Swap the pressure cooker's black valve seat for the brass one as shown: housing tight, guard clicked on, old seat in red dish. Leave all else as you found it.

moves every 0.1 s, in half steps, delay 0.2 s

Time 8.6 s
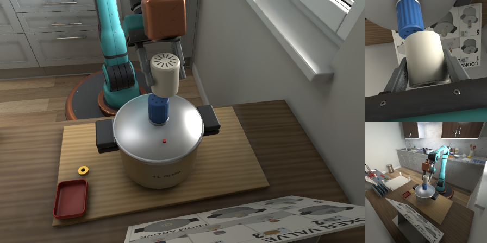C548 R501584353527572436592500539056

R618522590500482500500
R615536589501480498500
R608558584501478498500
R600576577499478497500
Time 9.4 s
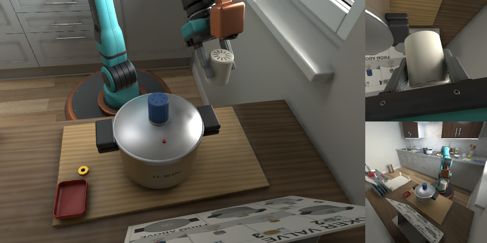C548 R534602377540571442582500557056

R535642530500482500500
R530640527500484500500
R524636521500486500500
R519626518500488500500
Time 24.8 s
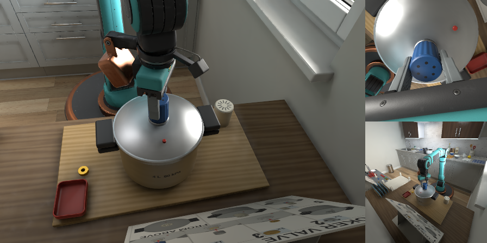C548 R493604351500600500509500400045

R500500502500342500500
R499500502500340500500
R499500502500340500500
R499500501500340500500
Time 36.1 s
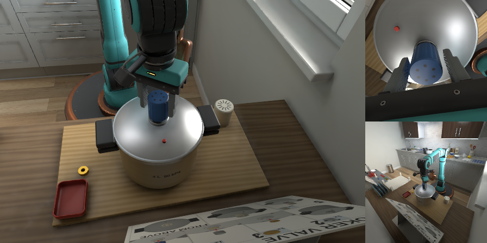C548 R493604350500600500418500557058

R500498503500658500500
R501498503500658500500
R499498502500658500500
R500498502500660500500
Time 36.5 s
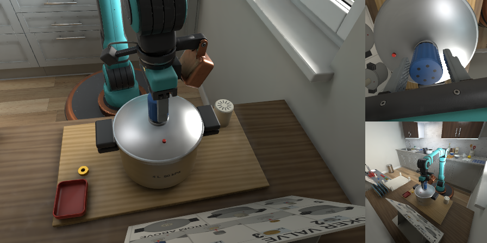C548 R493604350500600500497500600058

R498498502500660500500
R501498502498660501500
R499496503498658501500
R500496503498658501500
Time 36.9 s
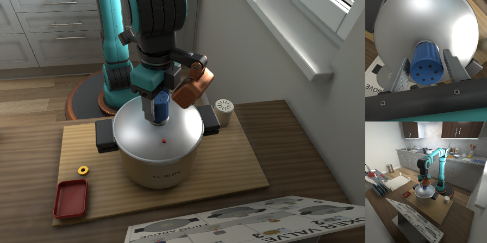C548 R492604350500600500573500569058

R500496503500658500500
R499498502500658500500
R500498502500658500500
R500498502500658500500
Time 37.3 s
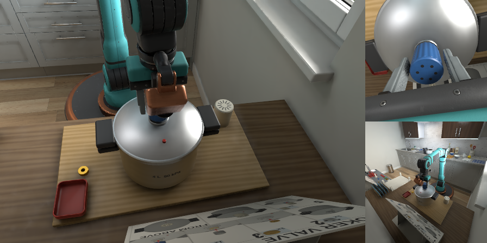C548 R493604350500600500600500493058

R500498502500658500500
R501498502500660500500
R499498503500660500500
R500498503500660500500
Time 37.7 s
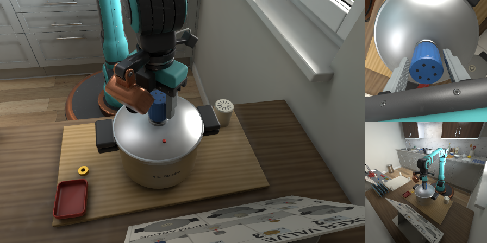C548 R493604350500600500570500428058

R499496502500658500500
R499496502500658500500
R500498502500658500500
R500498502500658500500
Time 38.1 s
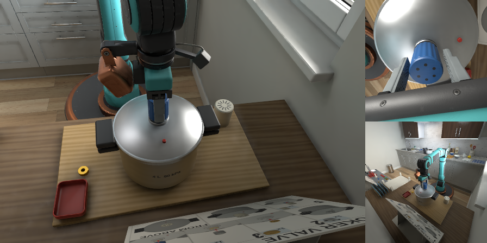C548 R493604350500600500493500400058

R501498502500652500500
R499498503500612500500
R500498503500568500500
hold
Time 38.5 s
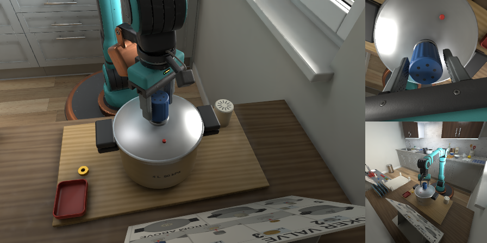C548 R493604350500600500424500435058

R499498502500510500460
R499498502500502500460
R499498502500500500460
R499498502500498500490
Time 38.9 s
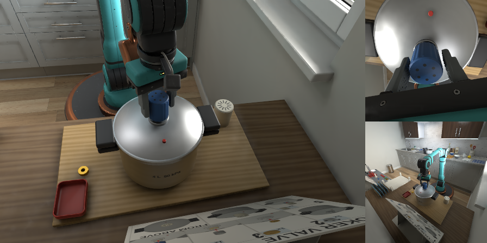C548 R493604351500600500417500445045

R499498502500492500490
R499498502500454500490
R499498502500410500500
R499498502500372500500
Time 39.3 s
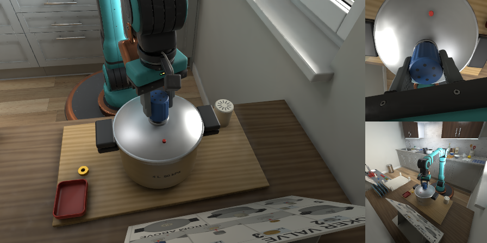C548 R493604351500600500423500437045

R499498501500354500500
R498498501500348500500
R499498503500346500500
R499498502500344502500
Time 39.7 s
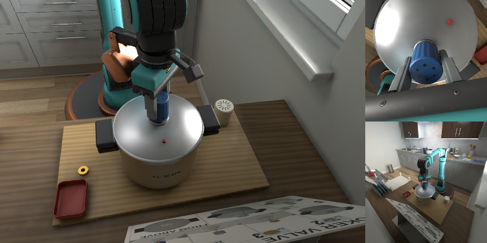C548 R493604351500600500476500403045

R498498502500344502500
R500498502500344502500
R499498502499344502500
R499498502499344502500
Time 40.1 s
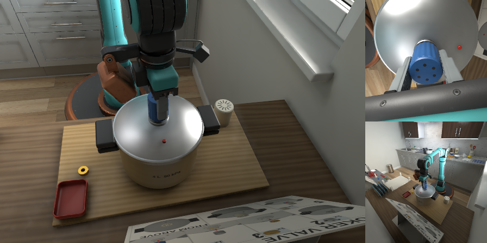C548 R493604350500600500554500416045

R499498501499344501500
R499498503498344501500
R499498503498346501500
R498498502498346500500
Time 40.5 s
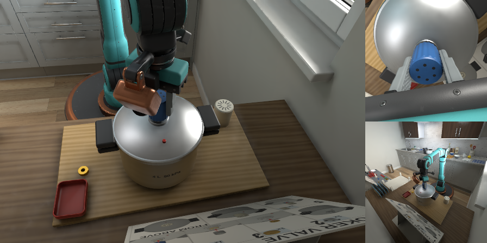C548 R493604350500600500598500482045

R498500502498344500500
R498500501498344500500
R498498504498352499500
R498494503497390500500
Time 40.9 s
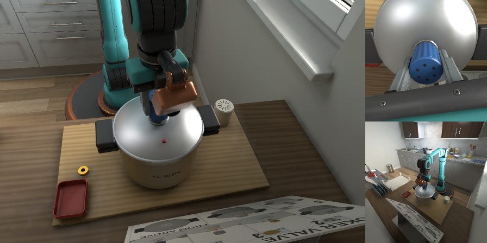C548 R493604350500600501574500567045

R497490503497434500500
R498488501
hold
hold
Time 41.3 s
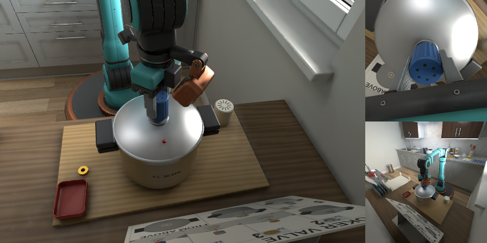C548 R493603351500600499544500590045

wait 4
R502496504
hold
hold
R499478503500500500507
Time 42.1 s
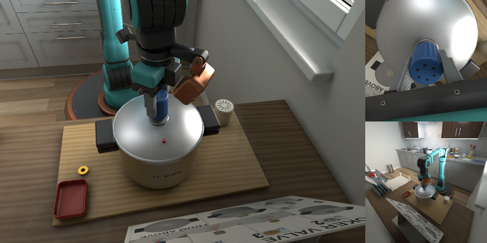C548 R493602350500600500543500590045

R499456503
R499426503
R501406502
R504398500500498500507
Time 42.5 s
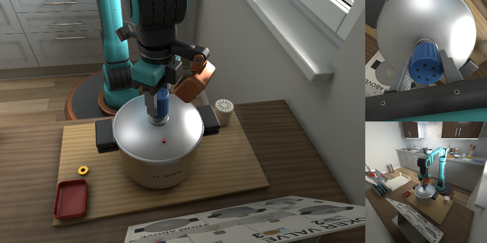C548 R493599351500600499543500590045

R513404498500496500500
R540432490501486502500
R568462479501476502500
R600494468501464502500
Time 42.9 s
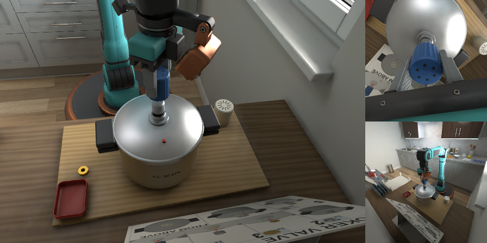C548 R494585350500600499542500591045

R619516464502456499500
R623538462502450499500
R619554465500448500500
R610572468500446500500
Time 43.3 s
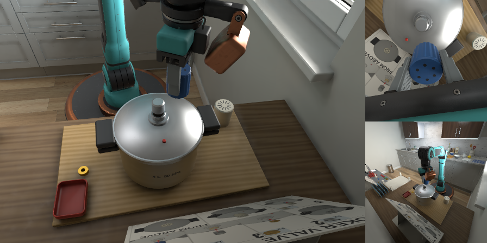C548 R510584345499600500522500598045

R599588469500446498500
R588604473500446498500
R578618476500448498500
R567630480500448500500
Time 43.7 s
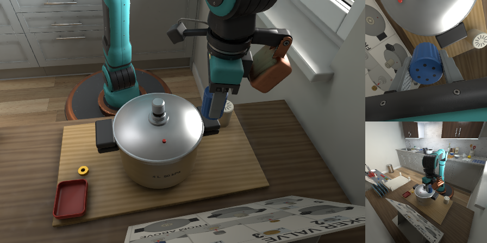C548 R526597339499600500493500600045

R559636482500450500500
R554640485500450500500
R552640485500452500500
R545634486500456500500
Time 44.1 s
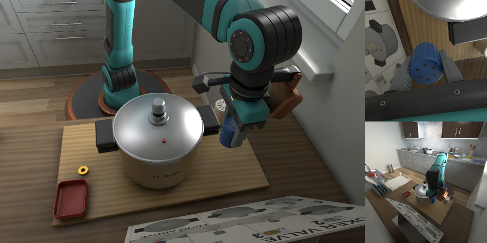C548 R536617336499600500467499594045

R537628490500464500500
R526610493500474500500
R515588497
R505564499
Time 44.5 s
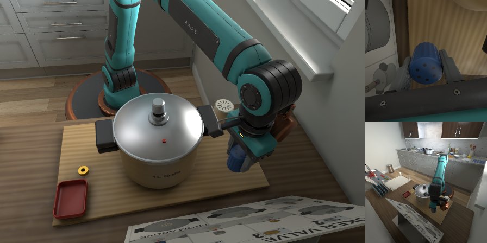C548 R542635334499600500449499586045

R500542500
R499522502
hold
R499502502
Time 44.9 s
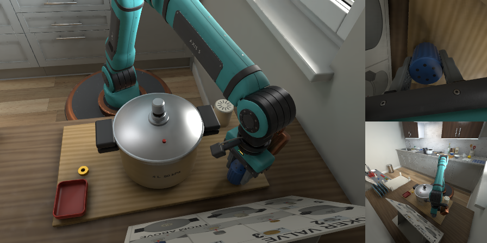C548 R544646334499600500446499584045

hold
hold
hold
hold
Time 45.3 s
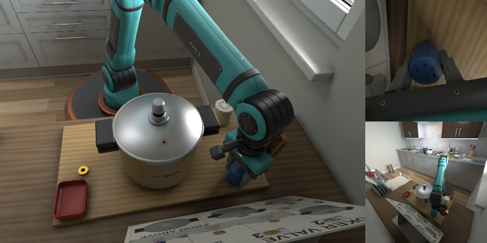C548 R544647334499600500446499584045

hold
R497496501
hold
hold
R497498501500500500521
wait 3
R499486502
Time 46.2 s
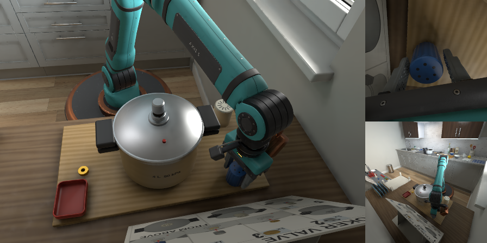C548 R543647334499600500446499584066

R499468502
R497438501499500497500
R494404498498504496500
R486384496498514492500
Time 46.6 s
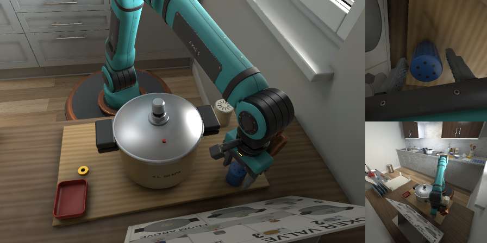C548 R543644334499600500446499584066

R475382491496526488500
R464392489494538482486
R458404489491544479500
R453414496491546478500
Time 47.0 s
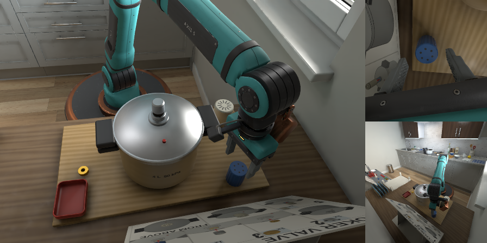C548 R540625332505600498457504590052

R454422502493546477500
R452430504492546476500
R452434509492548477500
R450438511491548475500
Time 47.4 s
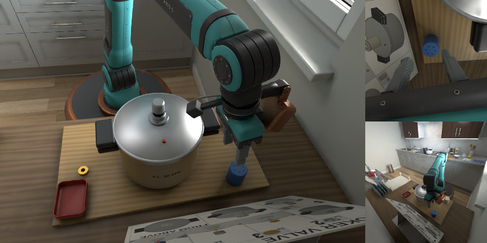C548 R534615332515599492478511597052

R449442516492548476500
R448446520492546477500
R448448521492546478500
R447452523493546478500
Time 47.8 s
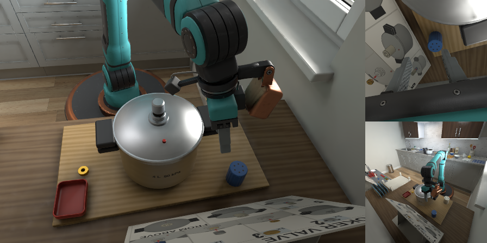C548 R526606334524596483505516599052

R448454524493546477500
R446456526492546477500
R445458528492548477500
R444460529491548478500
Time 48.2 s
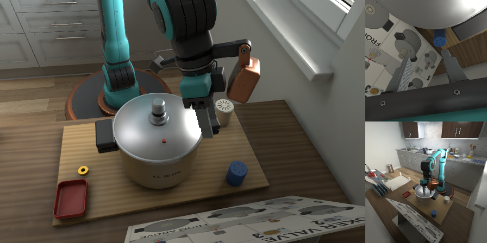C548 R518599337530592473531517594052

R445462531491548478500
R445462529491546478500
R444464530491546477500
R446468531492546477500
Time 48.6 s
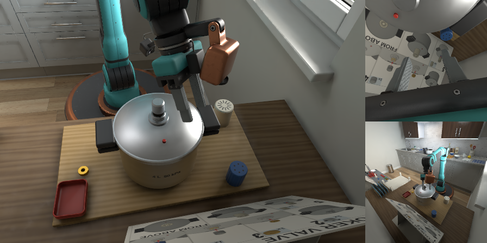C548 R510594341532586461555516582052

R446470531493548478500
R446474532493548477500
R446480531493548479500
R447488531493546478500
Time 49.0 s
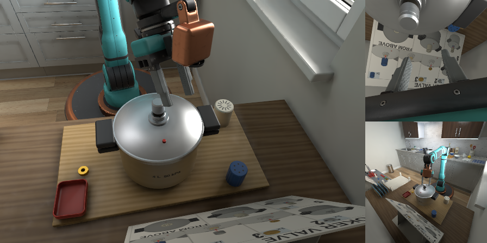C548 R502589345531581450575511565052

R451498531491546478500
R460512528493540481500
R471522522495532485500
R483524516496522489500
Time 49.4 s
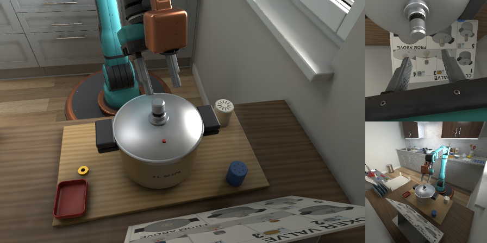C548 R494589350527575440589503545052

hold
hold
hold
hold
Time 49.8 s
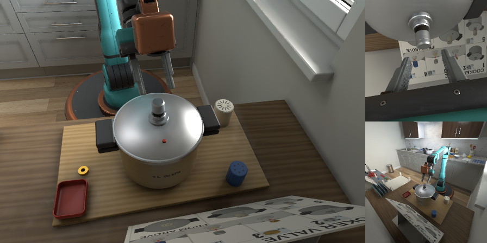C548 R492592352525573437593500536052

hold
R501512498
R500524494
R502540488
R503548486
R504542489
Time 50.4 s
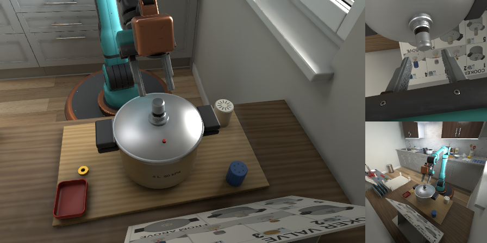C548 R492594351525573437593500536052

R503532493
R501516496
hold
hold
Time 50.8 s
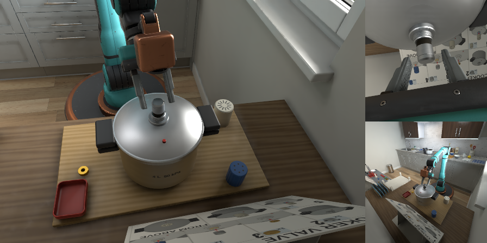C548 R493601349525573437593500536052

R499498502500500500460
R499498502500500500460
R499498502500500500460
R499498502500500500473
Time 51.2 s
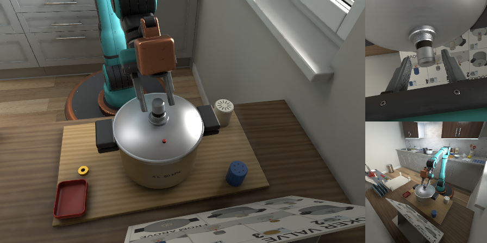C548 R493601349525573437593500536028

hold
hold
hold
hold
R501498503
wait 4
R499480502500500500505
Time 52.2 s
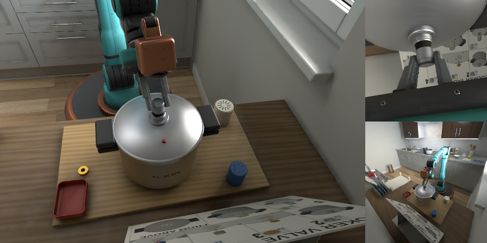C548 R493601349525573437593500536027

R499458504
R500432504
R506420513
R521432536498496499500
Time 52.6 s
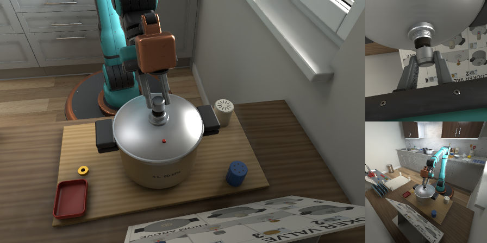C548 R493596349525573437593500536027

R536456563498494499500
R554486592498490499500
R569512614500486500500
R573538621500484500500
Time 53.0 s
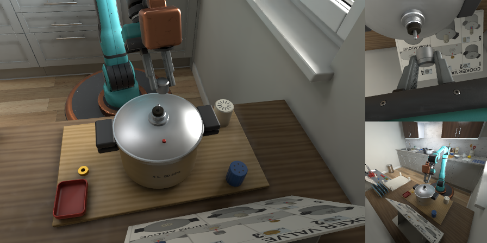C548 R498589356526573437592500538027

R573562619502482501500
R564588606500482500500
R556610591501482498500
R543628574501482498500
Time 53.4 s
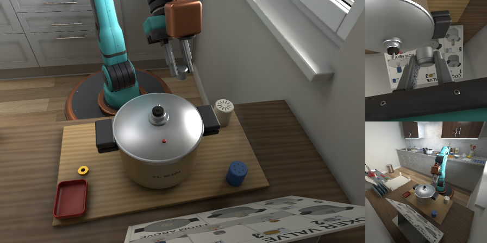C548 R509597373531573439589501546028

R533640557503484499500
R524646543502484501500
R520650533502486501500
R514646527500488500500
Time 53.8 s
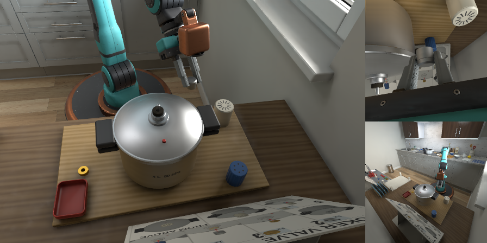C548 R515617383536573442585500553028

R510636521501490498500
R506616516
R503594509500496500500
R501568506
